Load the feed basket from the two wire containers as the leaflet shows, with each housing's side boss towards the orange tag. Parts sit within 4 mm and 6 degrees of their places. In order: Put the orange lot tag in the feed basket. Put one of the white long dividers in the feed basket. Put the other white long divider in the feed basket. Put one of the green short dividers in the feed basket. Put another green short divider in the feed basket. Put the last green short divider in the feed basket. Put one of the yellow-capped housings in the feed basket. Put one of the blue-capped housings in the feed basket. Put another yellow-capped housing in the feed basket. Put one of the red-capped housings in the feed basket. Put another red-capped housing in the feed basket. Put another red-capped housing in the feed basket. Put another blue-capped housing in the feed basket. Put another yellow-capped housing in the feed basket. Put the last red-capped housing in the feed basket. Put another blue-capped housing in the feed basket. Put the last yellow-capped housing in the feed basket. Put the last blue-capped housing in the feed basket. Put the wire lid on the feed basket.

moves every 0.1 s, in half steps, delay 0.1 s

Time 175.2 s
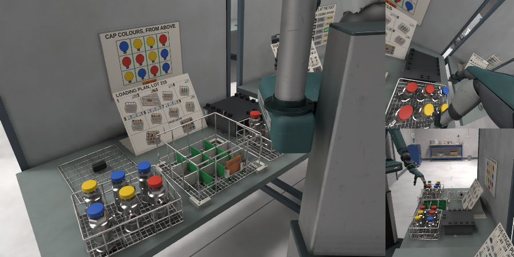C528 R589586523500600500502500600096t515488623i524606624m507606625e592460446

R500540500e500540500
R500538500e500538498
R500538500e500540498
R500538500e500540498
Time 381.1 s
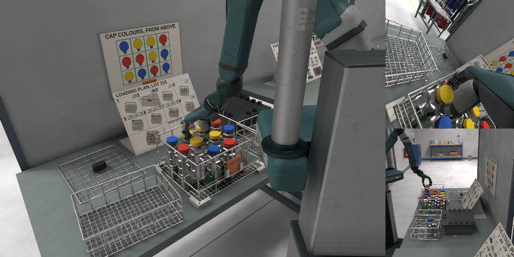C528 R502623456502600505414499551037t515520624i524573625m506570625e544486430

R500546498
R500534498
R500522498
R500514498
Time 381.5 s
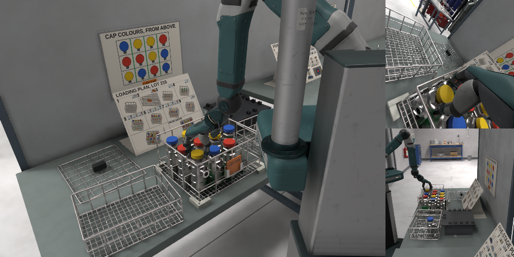C528 R502633456502600505414499551037t515520624i524573625m506570625e538494434

R500508498
hold
hold
hold
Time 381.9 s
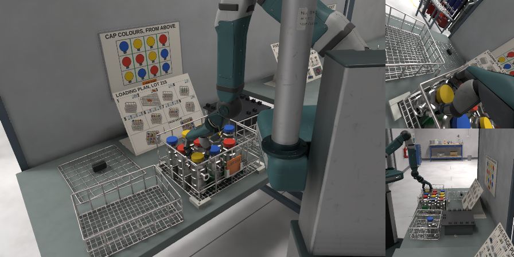C528 R502634456502600505414499551037t515520624i524573625m506570625e538495435

R500500500
hold
hold
R500498500500500500500
hold
hold
hold
R500498500
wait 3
R500500500t503517497i498490498m500494498
R500502500t501505500i500497500m500498500
R500502498t500499500i500501500m500501500
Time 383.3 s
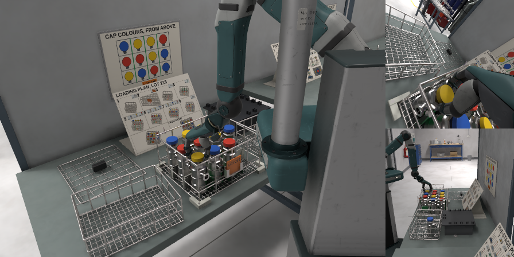C528 R502634456502600505414499551038t516519625i524573626m506570625e538495435

Rt499497500i500503500m500504500
Rt499495500i500505500m500507500
R500502500t499490500i500511500m500513500
Rt500493500i500508500m500510500
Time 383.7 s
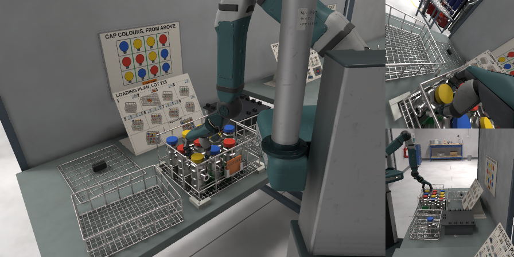C528 R502635456502600505414499551050t515513625i524579626m506577625e537495435

R500500500t500496500i500504500
hold
Rt500501500
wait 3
R500498500
R500494500
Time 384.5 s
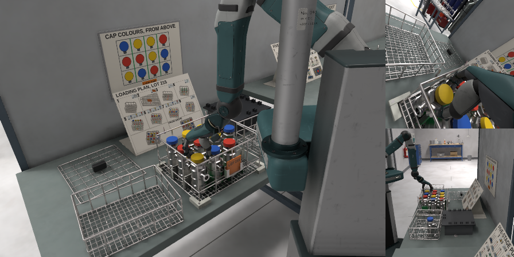C528 R501635456502600505414499551058t515510625i524583626m506583625e537495435

R500486500
R500480500
R502472500
R502466500
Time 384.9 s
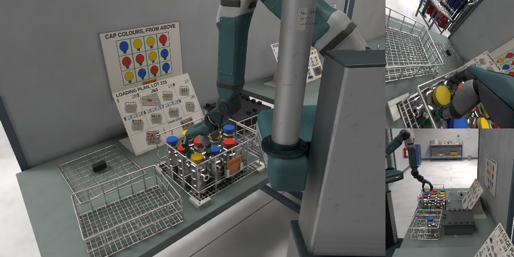C528 R501631456502600505414499551058t515510625i524583626m506583625e539493434

R502456500
R507450506500502500500
R518452517502506500500
R533462533502508499500
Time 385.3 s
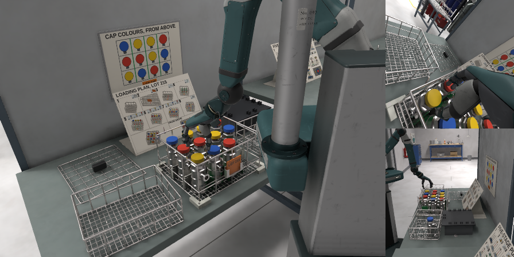C528 R503620458501600505415498553058t515510625i524583626m506583625e548483429

R549476551505512497500
R562490565505516497500
R571496571505518495500
R576498577507518496500
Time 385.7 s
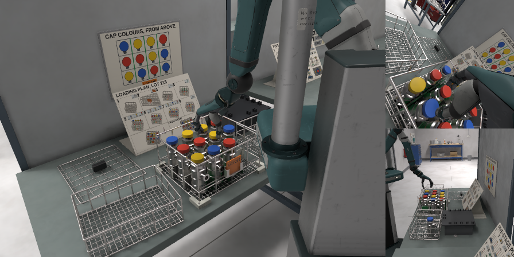C528 R514617468504600508420498561058t515510625i524583626m506583625e554480431

R578500577507520496500
R578500577507520496500
R577500579507518496500
R577500579506518493500
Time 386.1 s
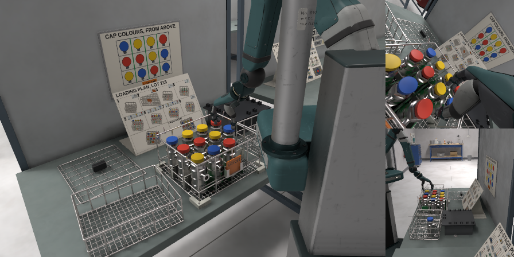C528 R532617486509599512431497572058t515510625i524583626m506583625e564481440

R577500579506518493500
R578498577506516493500
R578498577506516493500
R580498578506516493500
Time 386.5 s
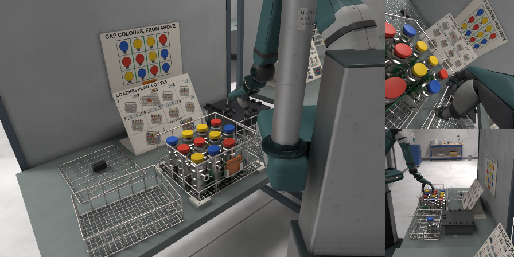C528 R546617500514598514439497579058t515510625i524583626m506583625e570482445

R580500578506514493500
R578500577504512493500
R578500577504512493500
R578500575504510493500
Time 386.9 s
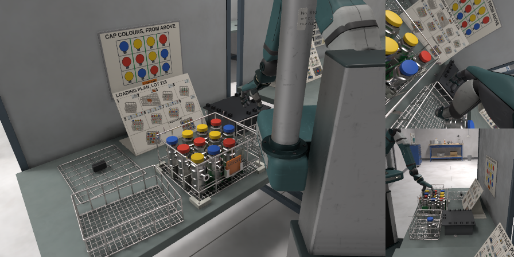C528 R562616517520597515448498585058t515510625i524583626m506583625e577484451

R578498575504510493500
R578500577504510493500
R576500575504508493500
R576500575504506493500
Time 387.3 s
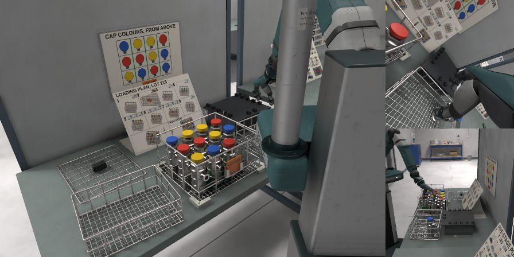C528 R580616535527595515455499589058t515510625i524583626m506583625e586490458

R576498575504506493500
R576498575504506493500
R573500572504504493500
R569506569502504492500
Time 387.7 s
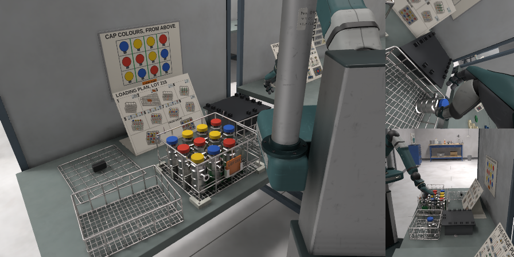C528 R596616551533593516459499591058t515510625i524583626m506583625e593496464

R559518560501504494500
R546532547503502495500
R529544526
R514546512
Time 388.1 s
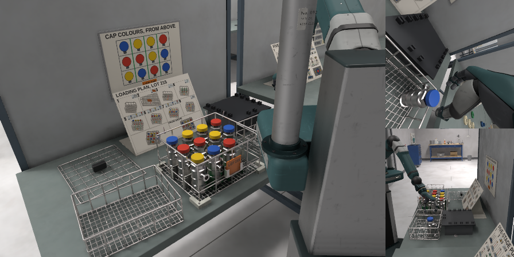C528 R607623561537592516461500592058t515510625i524583626m506583625e597506471

R505532505
R500516500500500500500
hold
hold
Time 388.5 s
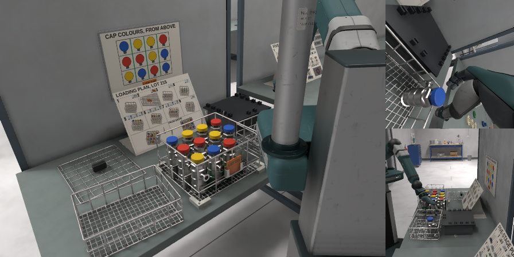C528 R607627562537592516461500592058t515510625i524583626m506583625e598510473

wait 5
R500504500t500505500i500495500m500495500
R502510500
R502518500m500495500
R502522500t500504500i500494500m500495500
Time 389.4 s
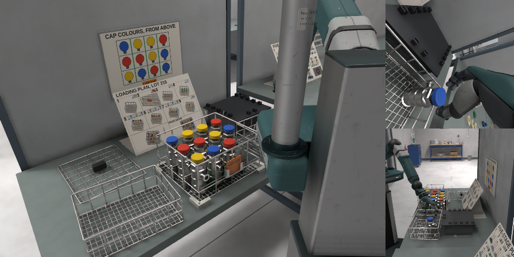C528 R607629562537592516461500592050t515514625i524579626m506579625e598511474

R502526500t500504500i500494500m500495500
R502524500t500504500i500494500m500495500
R502516500t500504500i500493500m500495500
R500508500t500499500i500499500m500495500
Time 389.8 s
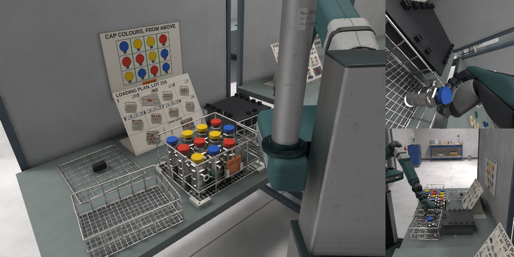C528 R608634562537592516461500592041t515518625i524574626m506574625e598515475

Rt500504499i499497499m500499499
Rt501509499i499496499m500499499
Rt501510498m500499499
Rt501509499i499495499m500497499
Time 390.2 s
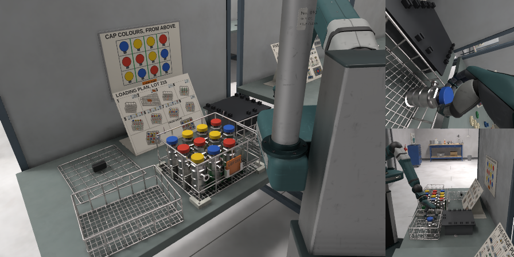C528 R608635562537592516461500592040t515519624i524574626m506573625e598515475

Ri499494499
Rm500496499
R502500500500502502500
R502500500499508506500
R504500501495514513500
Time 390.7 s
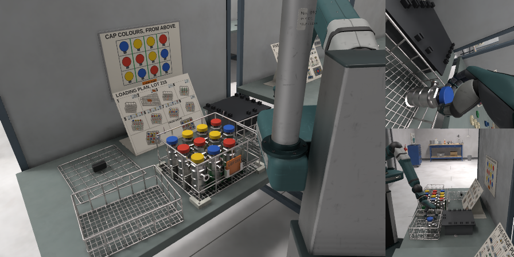C528 R608635562535592514463500593040t515518624i524573626m506573625e598515475

R503500503494522517500
R503500503495526521500
R505498503495528521500
R506500501497528522500t503506499i500496499m500498500
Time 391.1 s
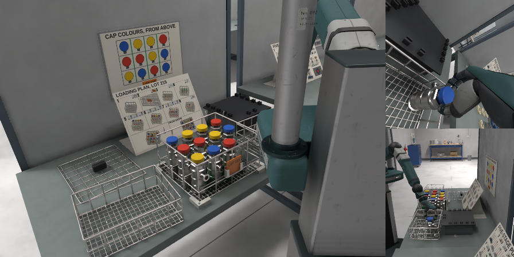C528 R608634563523597505481500598039t514518624i524573626m506573625e599515476

R504500501497528520500
R504500501497528520500
R504500501499528520500
R504500499501528521500
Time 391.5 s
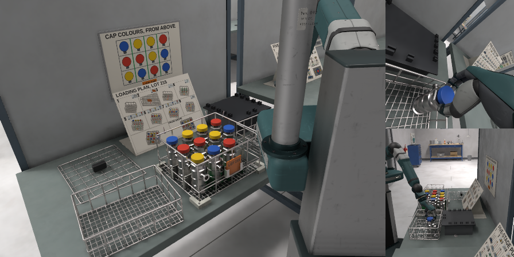C528 R608635563510600500499500600040t515518624i524573625m506573625e600516476

R504500499503528519500
R504500499503528519500
R505500497503528519500
R505502497505528520500
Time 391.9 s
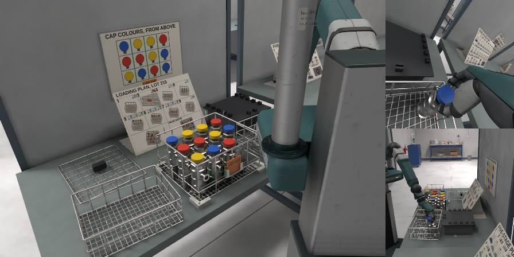C528 R608635562493600502523500597040t515518624i524573625m506573625e602516475

R505502497505528520500
R505502497506526518500
R505502497506522516500t502507499
R502500499503514511500i499495499
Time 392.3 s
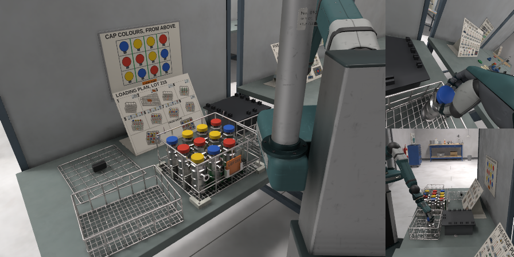C528 R609635562480598509542500591039t515518624i525573625m506573625e603515475

R500500500503508505500
hold
Rt501508499
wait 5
R500500500500500500500t500513498i499493499m500495499
Rt501519496i498489498m500492497
Rt501521496
Ri498488498m500491498
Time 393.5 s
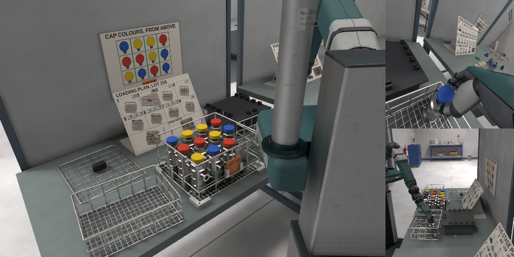C528 R609635562478597511545500590038t516519624i524573625m506572624e603515475

R500496500t501522496
R502492500t501522495
R502480500m500491497
R500462500t502522495i499487497m500490497
R498440500
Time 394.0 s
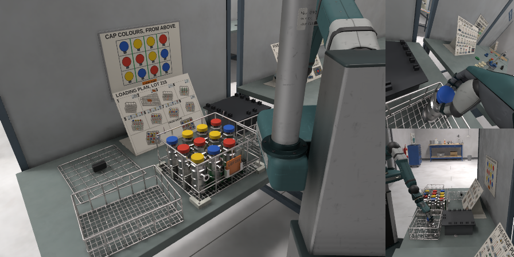C528 R609632562478597511545500590038t515520624i524573626m506572625e603512474

R500424500
R500412498
R500406498
R500404500
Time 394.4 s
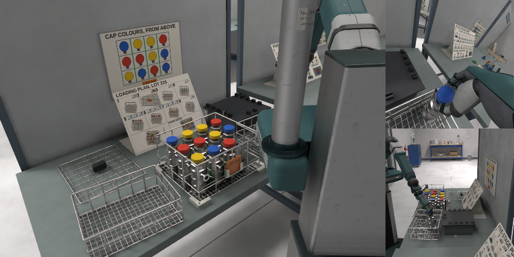C528 R609616562478597511545499589038t515520624i525572626m506572625e602501467

R498404500
R497408497499496498500
R491414494497492495500
R483438485497482489500
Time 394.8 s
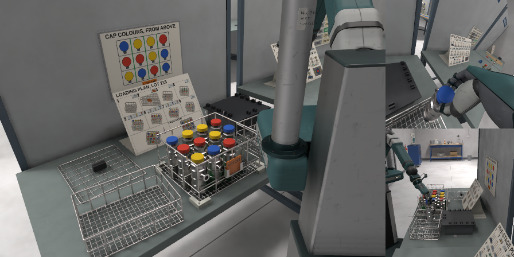C528 R609596561479597510543500590038t515520624i525572626m506572625e600490458

R475462477494472482500
R470484472493466478500
R467492469492462475500
R465496467489460477500t503523494m499490496
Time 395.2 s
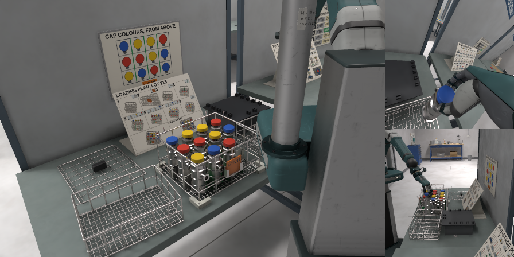C528 R605589557490599504526499597038t515520624i525572626m506572625e598486455

R465498467487458476500
R465498467485458478500
R465498469484458480500
R467498469483460479500
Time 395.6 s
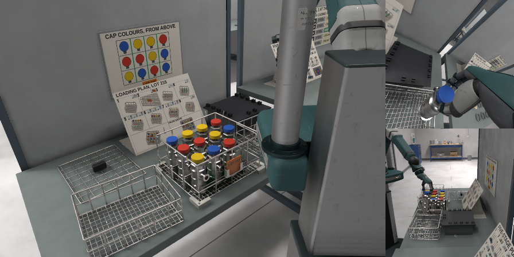C528 R597589548510599493491508599037t516520624i525573626m505571625e594483451

R468498469482458481500
R470498470482458483500
R468498469482458483500
R470498470479458484500
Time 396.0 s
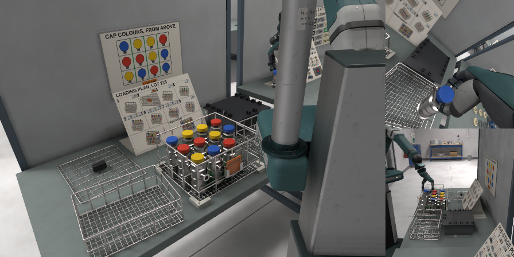C528 R592589542526596487466521592037t516520624i525573626m505571625e591483451

R470498470479458486500
R472500470479458486500
R473500468478458488500
R473498468478458490500
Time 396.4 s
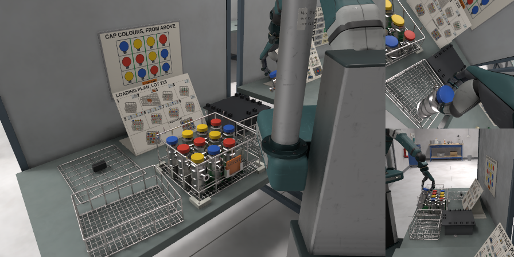C528 R585589535543589484440541569037t516520624i525573626m505571625e587483451

R472498470478458490500
R474498471477458492500
R474500471475458492500
R475500469475458494500t501522495i497486497
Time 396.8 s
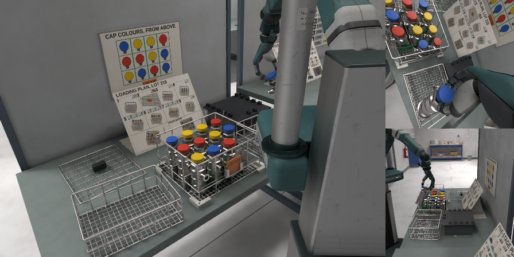C528 R579589528554583485426555538037t516520624i525573626m505571625e584485453

R474498471477458494500
R477498469476458496500
R477500469476456498500
R475500469476458498500
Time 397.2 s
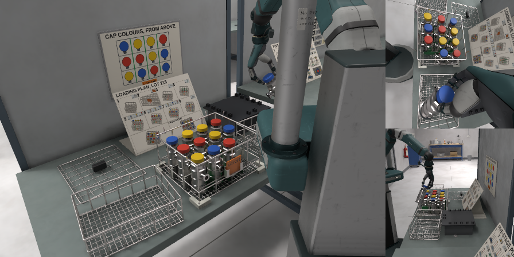C528 R574589522561579490421562502037t516520624i524573626m505571624e580487455

R472498470475458500500m501491498
R473498468475458500500
R475498469477458502500
R475496469477458502500
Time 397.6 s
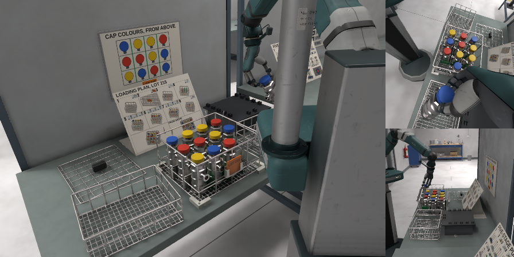C528 R569589516563577497426558465037t515520624i524573626m506572625e576489456

R473498467476458504500
R471498466476458504500
R473498467476458506500
R473496467476458506500
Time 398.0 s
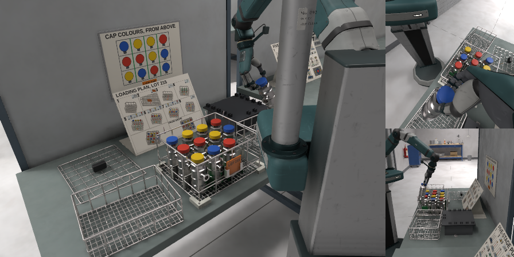C528 R564589509560580503441547434037t515520624i524573626m506572625e571491456

R473496467477458509500
R473498467477460509500
R473498467477460511500
R475496467478458513500
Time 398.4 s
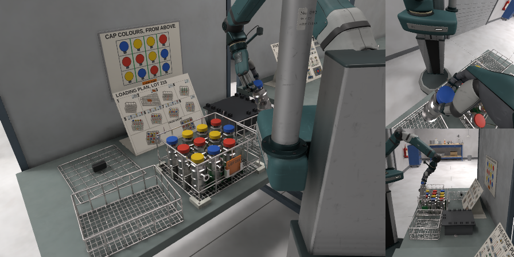C528 R558589503553584507460532414037t515520624i524573626m506572625e568491455

R475496467480458514500
R476496465480458516500
R476496465482460516500
R475496467484460517500
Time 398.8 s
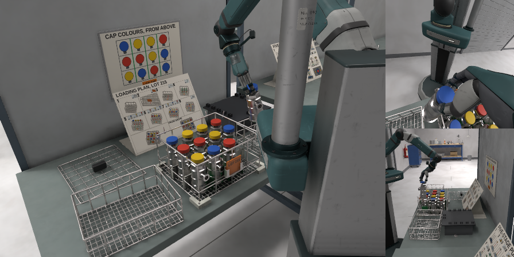C528 R552589495539592508492512401037t515520624i524573626m506572625e563490452

R477496468484460517500
R480496472486466515500
R485498478489474512500
R491498487494484509500
